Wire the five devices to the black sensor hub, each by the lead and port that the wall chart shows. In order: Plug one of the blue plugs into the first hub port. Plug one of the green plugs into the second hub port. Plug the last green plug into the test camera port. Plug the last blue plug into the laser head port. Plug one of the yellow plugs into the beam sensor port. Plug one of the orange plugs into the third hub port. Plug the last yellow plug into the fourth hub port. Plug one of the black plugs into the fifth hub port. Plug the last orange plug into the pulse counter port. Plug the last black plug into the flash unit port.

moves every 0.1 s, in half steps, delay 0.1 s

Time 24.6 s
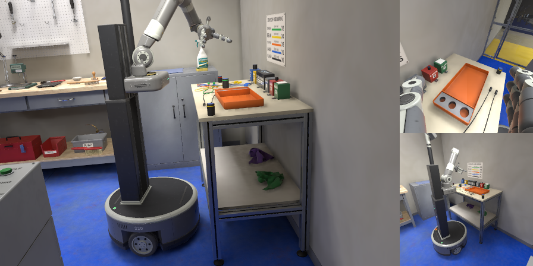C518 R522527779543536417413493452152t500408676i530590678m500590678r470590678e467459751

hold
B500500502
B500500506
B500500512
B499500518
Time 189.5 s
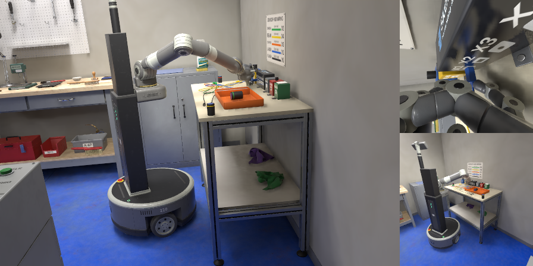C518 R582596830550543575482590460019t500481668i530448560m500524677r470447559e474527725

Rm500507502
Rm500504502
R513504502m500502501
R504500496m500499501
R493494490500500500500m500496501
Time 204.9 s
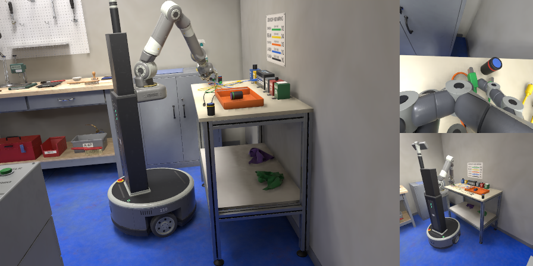C518 R513600881528572563595472490007t500501665i530448560m500531682r470447559e458481777

R483492499507470505500
R485494498505468506500
R476496500505464506500e562602408
R464498506507460507500e552598430
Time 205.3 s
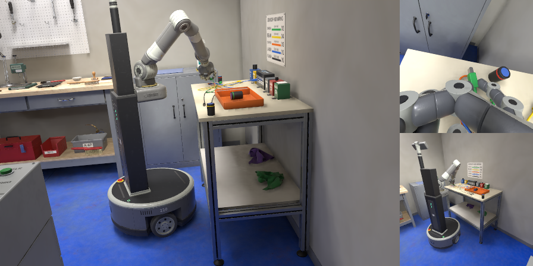C518 R508598881511571570596474511007t500501665i530448560m500531682r470447559e471496755

R454496507507464507500e539576456
R446498509505472506500
R444500511503482503500
R453500511500490503500
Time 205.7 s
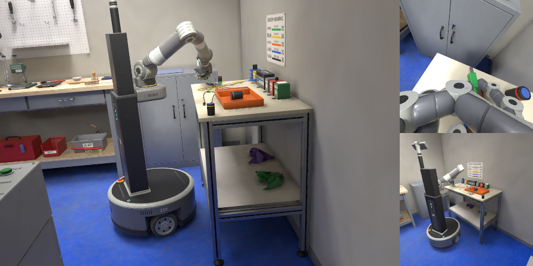C518 R497598882491568573592477533007t500501665i530448560m500531682r470447559e479512744

R466500507
R474500505501498501500
R486500502
hold
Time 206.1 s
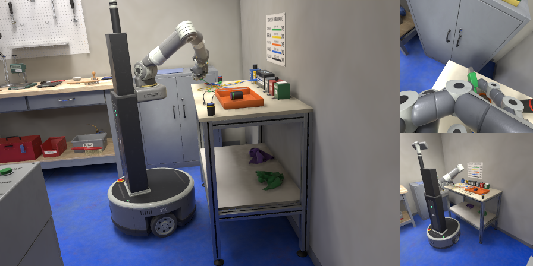C518 R490598884488567573591478536007t500501665i530448560m500531682r470447559e479511745

R500500500
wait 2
R490500504
R477500510
R463498516499498499500
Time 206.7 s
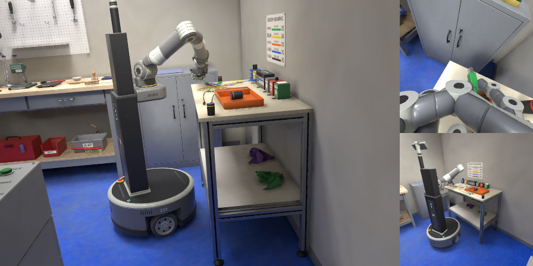C518 R489598884488567573591478536007t500501665i530448560m500531682r470447559e479511745

R453498519499496499500
R447496522497490497500
R447496522494484497500
R445496523493476495500
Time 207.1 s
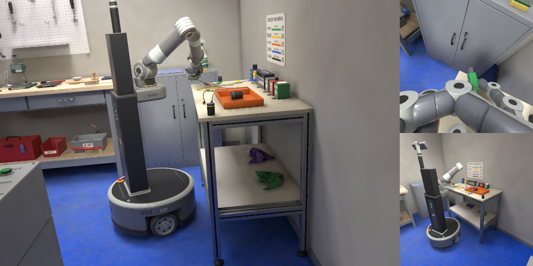C518 R479597888486568572589477539007t500501665i530448560m500531682r470447559e478505751

R444494525492472494500
R442492526493474493500
R442490529495478494500
R447492525496484496500
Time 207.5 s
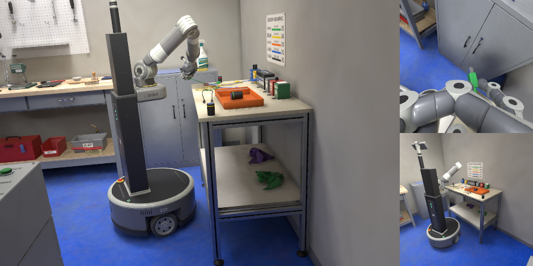C518 R466596893476573564579476557007t500501665i530448560m500531682r470447559e480503760

R455494519
R465494516500498500500
R475494512
R484498506
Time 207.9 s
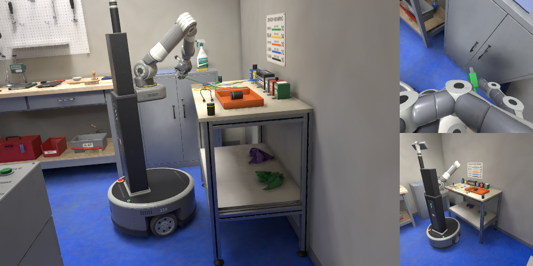C518 R456595898473575561574475563007t500501665i530448560m500531682r470447559e478499767

hold
hold
hold
R473494506e495492510
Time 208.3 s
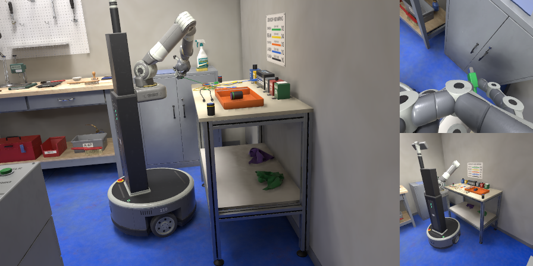C518 R454594899473575561574476563007t500501665i530448560m500531682r470447559e478498769

R444488513e481474523
R414480519e459454538
R404466520499502501500
R442430508491520508500
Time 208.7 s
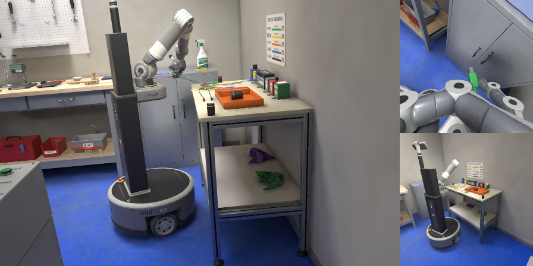C518 R443592901473575561574476563007t500501665i530448560m500531682r470447559e473493773

R492400494482540516500
R531394480478554526500
R558400474478562532500
R575408472482562536500e448484455
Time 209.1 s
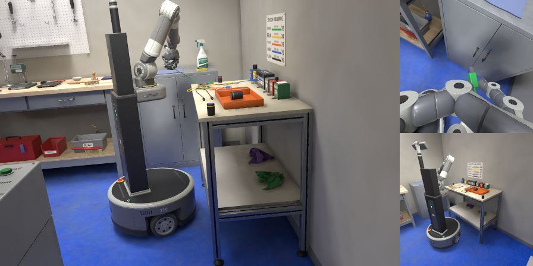C518 R438573900481579558590491542007t500501665i530448560m500531682r470447559e454479769

R580412469486560535500e463492460
R588420465490558534500
R591426463494558535500
R597436457499558537500
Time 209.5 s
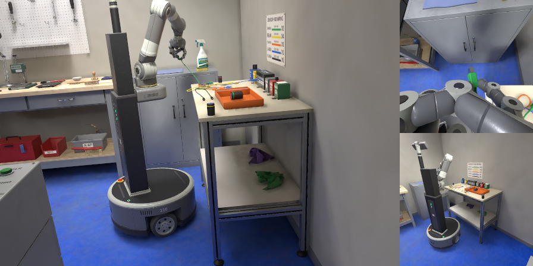C518 R455554893487582556598519496007t500501665i530448560m500531682r470447559e443477760

R601446450501558537500
R604458445506558536500
R604470442509558533500
R603484438512556530500
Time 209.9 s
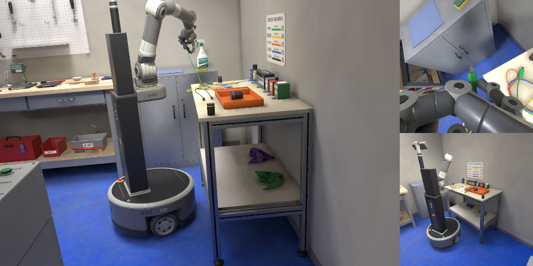C518 R477542883491578562578545456007t500501664i530448560m500531682r470447559e438477753

R602492436514554527500
R600502435517550525500
R599510433519550523500
R596518433522550521500
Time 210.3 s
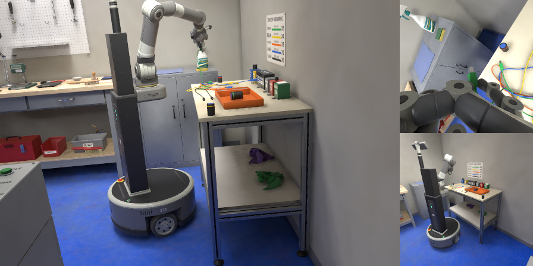C518 R500540869502569572543565437007t500501664i530448560m500531682r470447559e435480745

R592526431523550516500
R589536431524548514500
R586544431524546511500
R582552432522544509500
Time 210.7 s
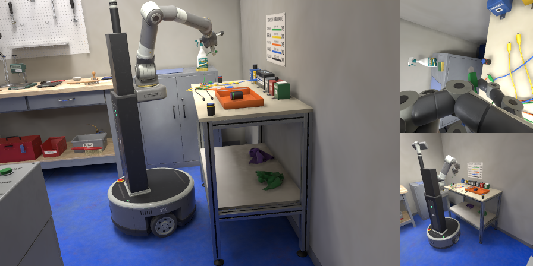C518 R522545854521557579508580440007t500501665i530448560m500531682r470447559e434484736

R578558434522540507500
R573566438520538504500
R570572438518534502500
R569574439517530501500
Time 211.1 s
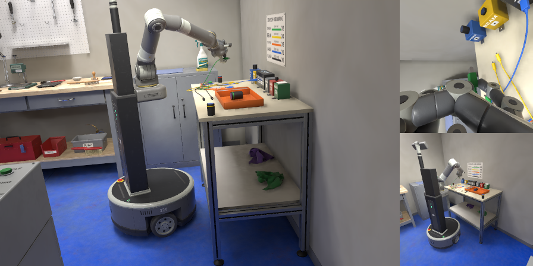C518 R540558840542546578485589456007t500501665i530448560m500531682r470447559e440495725

R569578442514526501500
R567580446510520499500
R563576453507514499500
R551564464503508497500
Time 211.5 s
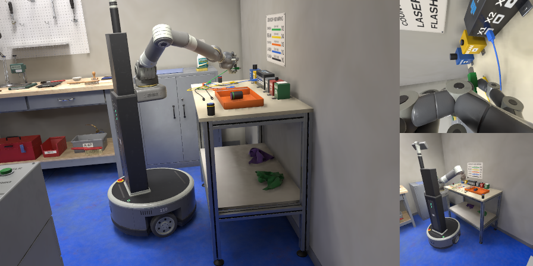C518 R556575826556537574477593470007t500501664i530448560m500531682r470447559e449516712

R535548476
R520530487
R513518491499502501500
R507508496
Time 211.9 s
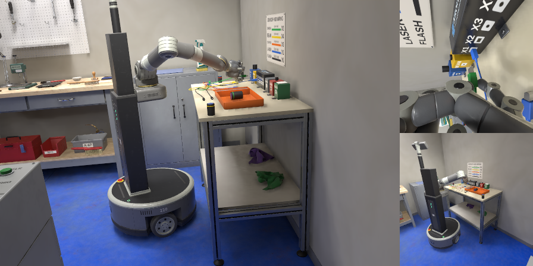C518 R565586820559536573477593473007t500501665i530448560m500531682r470447559e454529708

hold
hold
R511510498
R524520497500498500500
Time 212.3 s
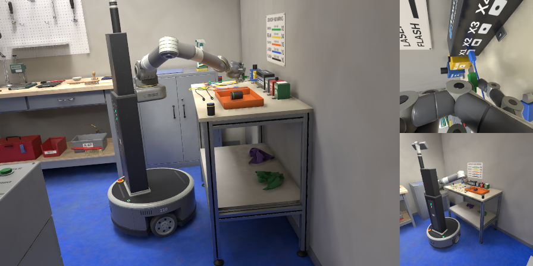C518 R566587820559536572476593472007t500501665i530448560m500531682r470447559e455529709

R534524496500496500500
R537524493499496499500
R534520496501496499500
R531514498501496499500
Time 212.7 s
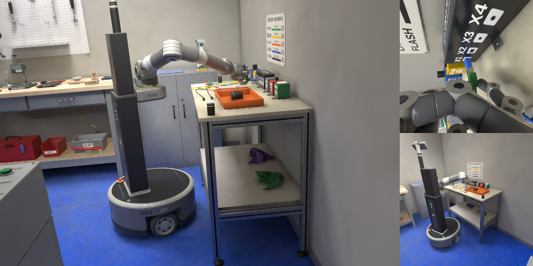C518 R572592819557536573477593472007t500501665i530448560m500531682r470447559e460533710

R526510498e517518506
R518506499e513512505
R513504499e510506505
R510502499e507502505
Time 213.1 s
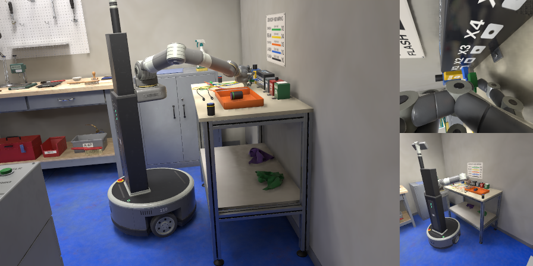C518 R578595819556536575478593472007t500501665i530448560m500531682r470447559e464538711

Re501500501
hold
hold
hold
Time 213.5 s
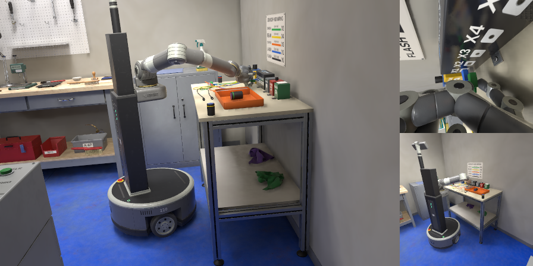C518 R580595819556536575478593472007t500501665i530448560m500531682r470447559e465538712

R504500502497500500500
R508500503492500500500
R511500503
R510500502
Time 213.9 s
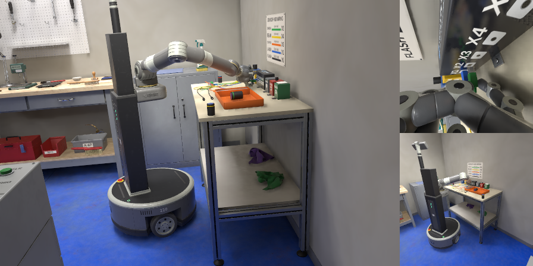C518 R581595819556538573479592468007t500501665i530448560m500531682r470447559e466535714

R509502498503500500500
R507500499
R507500499506500500500
R504502499511500500500
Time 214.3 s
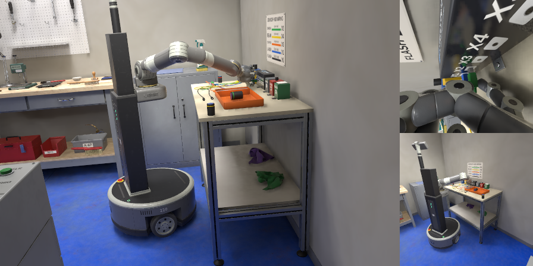C518 R583595819556537574478593470007t500501664i530448560m500531682r470447559e467536714

R506502497513500499500
R506500497510500499500
R506500500503500500500
R507500502496500498500
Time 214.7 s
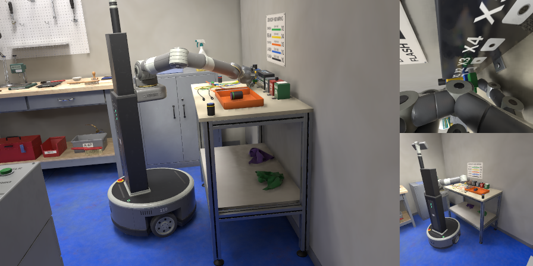C518 R583595819556532577478595477007t500501664i530448560m500531682r470447559e467544712

R507500502493502498500
R507498502494502500500
hold
hold
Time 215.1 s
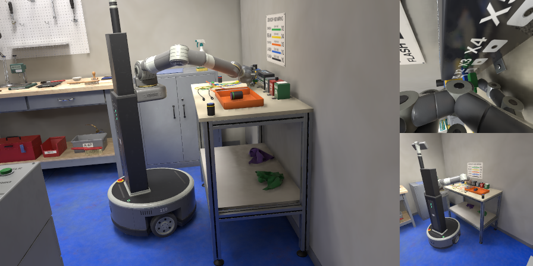C518 R584595819556535575478594474007t500501664i530448560m500531682r470447559e468540713

hold
R503500500
Rt500478509i500500499m500508498r500500499
Rt500482506i500500499r500500499
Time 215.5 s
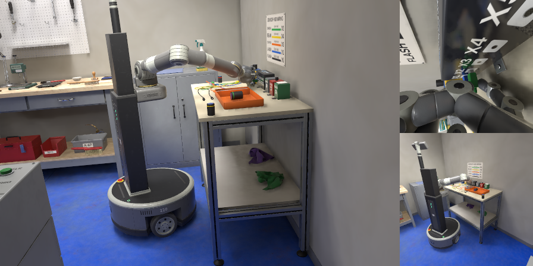C518 R584595819556535575478594474007t500501664i530448560m500531682r470447559e468540713

Rt500486502i500501500m500508498r500501500
Rt500489500i500501500m500506497r500501500
Rt500498498m500499497
Rt500501499i500500499m500496498r500500499
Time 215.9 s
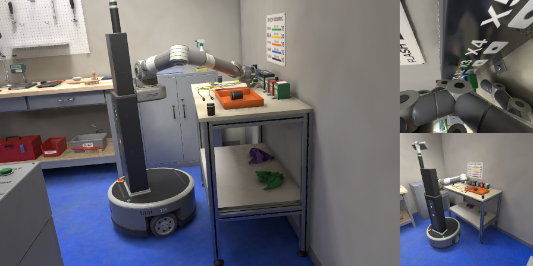C518 R584595819557534575478594473031t500483668i530448561m500538679r470446560e468540714

Rm500494499
Rt500503499m500497500
Rm500500501
hold
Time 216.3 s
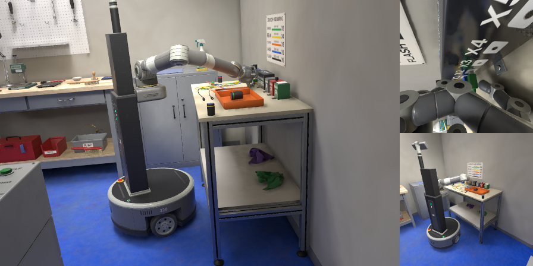C518 R584595819557534575478594473025t500486667i530447561m500534678r470446560e468540713

hold
R493502504496498498500t500501500
R486502505492498497500
R484502506489498497500
R484504506487496498500
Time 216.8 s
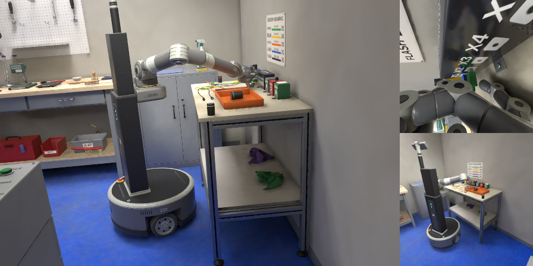C518 R583596819556536574480593470025t500486667i530447561m500535678r470446560e468538714

R488504505487496498500
R493502504490498498500
R496500501
hold
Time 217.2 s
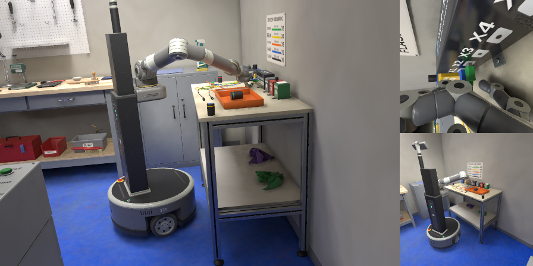C518 R580596820556541572482591462024t500487667i530447561m500534678r470446560e467532716

hold
hold
Rt500513497m500489500
Rt500514496m500483496
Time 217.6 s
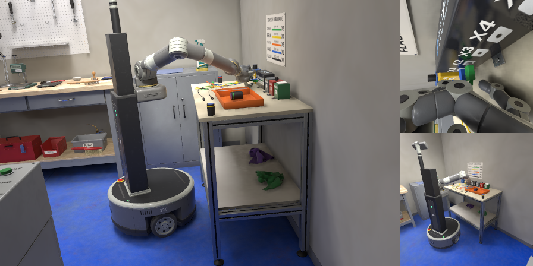C518 R580596820556542572482591462024t500487667i530447561m500534678r470446560e467531716

Rm500483495
Rt500506498m500483494
Rt500505497m500483493
Rt500507494
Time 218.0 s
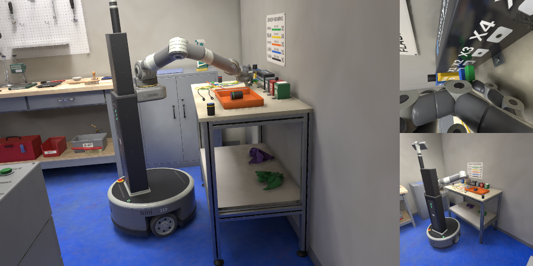C518 R580596820555542572482591462000t500498664i530447561m500520676r470446560e467531716

Rt500508494
Rt500509493
Rt500510493
Rt500511492
hold
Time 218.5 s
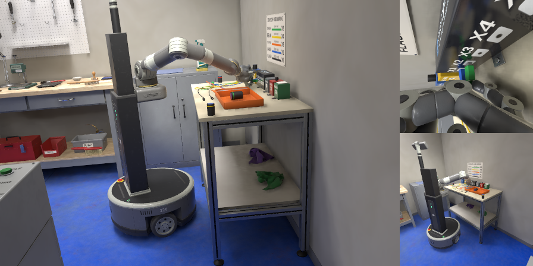C518 R580596820555542572482591462000t500498664i530447561m500520675r470446560e467531716

hold
Rt500503499
R501500501t500505496
R506500500t500506494
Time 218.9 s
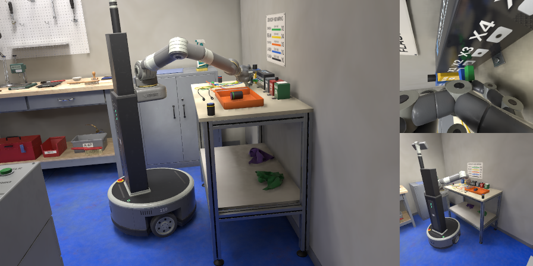C518 R580597820555542572482591462000t500500663i530447561m500519675r470446560e467531716

R510500499
R514500498499500499500t500507494
R517500498t500508493
R520500498
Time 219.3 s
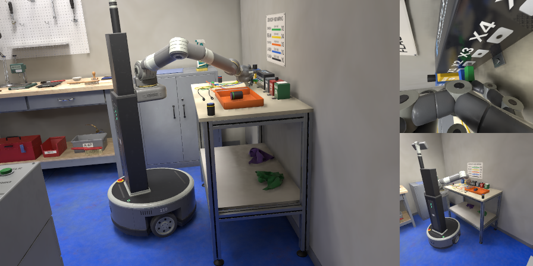C518 R580597821555542572482590461000t500500661i530447561m500518674r470446560e468531717

R521500497
R521498497t500501502
R518498499
R517498501
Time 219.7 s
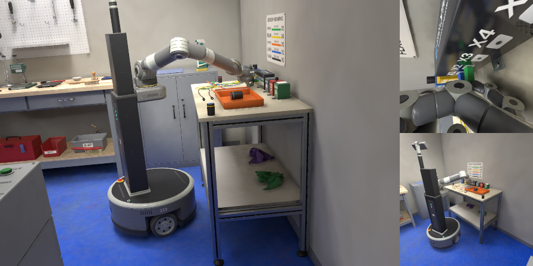C518 R582597820555542572481590461000t500501660i530447561m500519674r470446560e469531718

R520498501t500502501
Rt500503498
Rt500504495
Rt500502496
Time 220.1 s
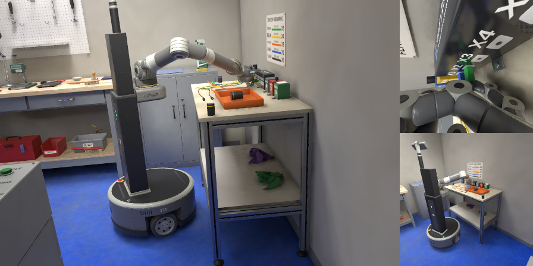C518 R582597820554542572481590461000t500502661i530447561m500520674r470446560e469531718

R517498501t500502496
Rt500484505m500510501
Rt500484505m500515504
Rt500484505m500513504
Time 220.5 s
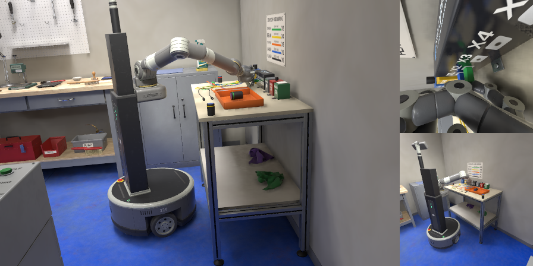C518 R583597820555543572481590461000t500499660i530447561m500519673r470446560e469531718

Rt500483505m500505503
Rt500488504m500496503
Rt500496503m500492502
Rt500501502m500491500
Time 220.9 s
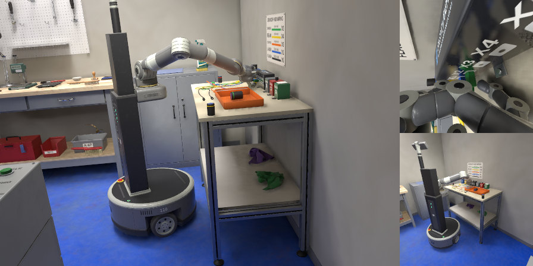C518 R585597820555542572482590461026t500481665i530447561m500530678r470446560e470532719

Rt500503501m500491498
Rt500502501m500489496
Rm500487495
Rm500487495
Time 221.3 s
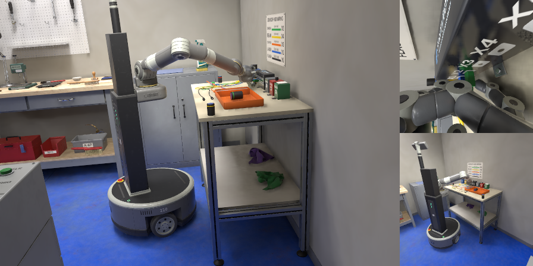C518 R585597820556542572482590461020t500482667i530447561m500525678r470446560e470532718

Rt500501500m500486495
hold
R497496497
R495494494m500488496
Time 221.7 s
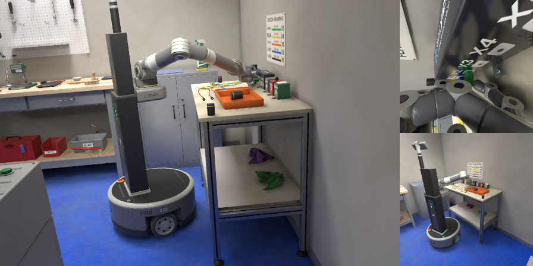C518 R585597820556542572482590461016t500482667i530447561m500522677r470446560e470532718

R491490490m500489497
R484484482m500491497
R478476479499498501500m500491497
R475472482497496500500
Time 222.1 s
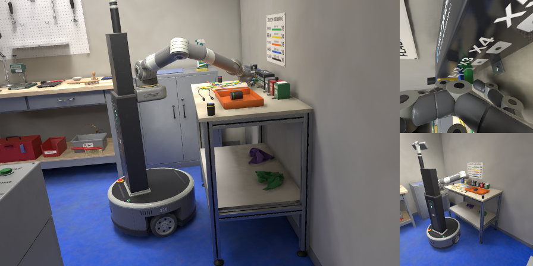C518 R583596818556542572482590461017t500483667i530447561m500523678r470446560e468531717

R473478498492488500500m500498499e483468502
R473478512482478498500m500506502
R475482529475470496500m500507503
R480488543470466495500m500506502
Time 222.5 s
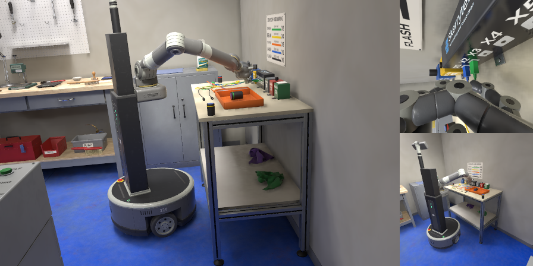C518 R577590817549546574487587453010t500483667i530447561m500517676r470446560e464523718

R485496552469462490500m500503501
R489496556469460487500
R488496558468460486500
R486496559468458483500
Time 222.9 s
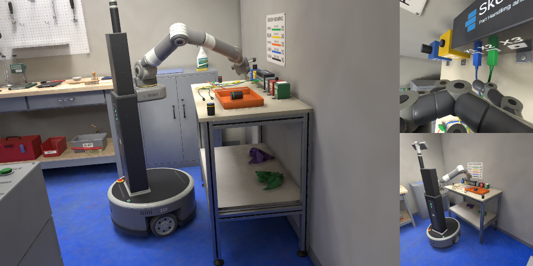C518 R573589828533560573510575434016t500483667i530447561m500522678r470446560e470513731

R485496560468454478500e529484558
R485496563468452475500e526486558
R483496573470448468500e525486559
R478496583470442459500e523486560
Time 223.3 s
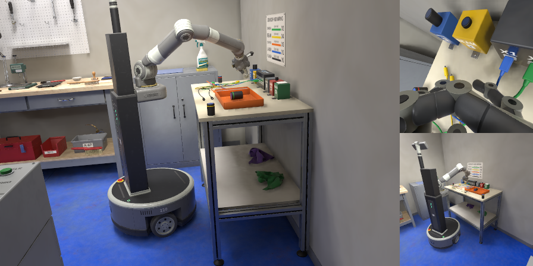C518 R569589841520573566546553428016t500483667i530447561m500522678r470446560e476508744

R477496587472438452500e519490553
R475496588478434447500e517498542
R474500592484432444500e519508529
R474502595492434442500e523522519
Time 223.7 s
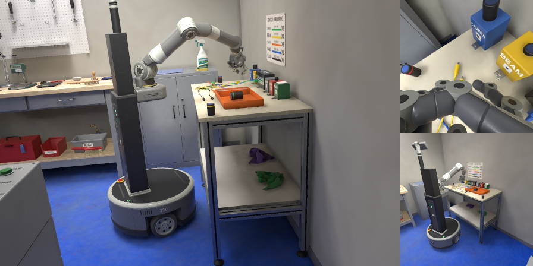C518 R564588860517579559588515455016t500483667i530447561m500522678r470446560e481507756

R475512591499444452500e526532514
R480530576503462468500e529536517
R488536555502480482500e525530515
R493534531502494493500e517520512
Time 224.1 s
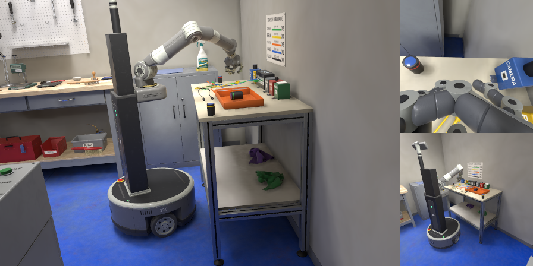C518 R559591880519574564598479495016t500483667i530447561m500522678r470446560e487513761

R495522513e508508509
R498510504e503502503
Re500500500
hold
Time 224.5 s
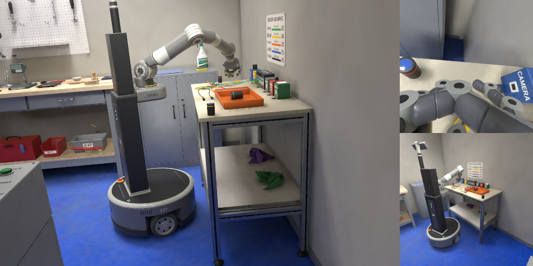C518 R557596885519573565597476498016t500483667i530447561m500522678r470446560e489516763

hold
R499508501
R498516504
R498524507
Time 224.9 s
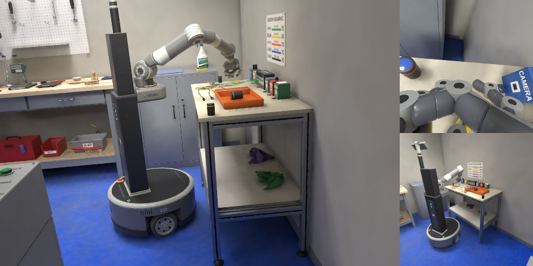C518 R557598885519573565597476498016t500483667i530447561m500522678r470446560e490516763

R498528507
R500526506501500499500
R501524501
R500518500
